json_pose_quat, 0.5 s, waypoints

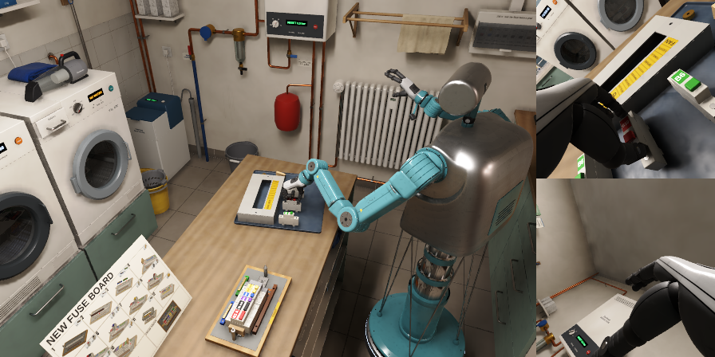R 529 -257 1294, 97 -11 -22, 25 32 91, 96, tips 15 -12 123, 21 106 124, 4 106 125. L 549 328 915, 0 0 -100, -77 -64 0, 22, tips 15 -20 124, 16 -73 125, 5 -41 64. Base. Camera -467 1245 2014, 64 -50 -58, -63 -78 -3
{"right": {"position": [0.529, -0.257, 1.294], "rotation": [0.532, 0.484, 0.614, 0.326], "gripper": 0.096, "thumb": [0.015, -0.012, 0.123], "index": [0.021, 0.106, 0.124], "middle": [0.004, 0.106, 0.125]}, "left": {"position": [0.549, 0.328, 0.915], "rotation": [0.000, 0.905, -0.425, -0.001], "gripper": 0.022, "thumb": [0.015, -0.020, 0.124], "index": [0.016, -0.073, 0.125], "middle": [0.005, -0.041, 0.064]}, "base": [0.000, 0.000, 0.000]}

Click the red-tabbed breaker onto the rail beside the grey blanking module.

{"left": {"position": [0.542, 0.340, 1.003], "rotation": [0.000, 0.903, -0.429, 0.000], "gripper": 0.007, "thumb": [0.019, -0.063, 0.107], "index": [0.021, -0.031, 0.106], "middle": [0.005, -0.040, 0.065]}}
